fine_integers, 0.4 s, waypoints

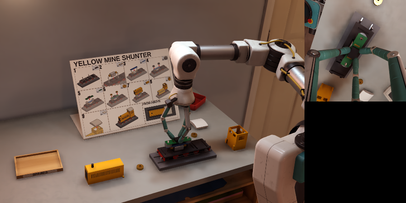R 496 19 91, 0 0 -100, 99 -15 0, 22, tips 0 -19 200, 13 9 199, -13 9 199. Camera -419 768 878, 72 -50 -48, -54 -84 5
49580,1894,9109,-23793,-20456,-17,2176,0,-1927,19961,1327,945,19909,-1343,918,19893

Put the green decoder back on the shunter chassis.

49632,1886,10265,-23762,-20530,-11,2736,0,-2286,19978,1530,1064,19927,-1559,1031,19906
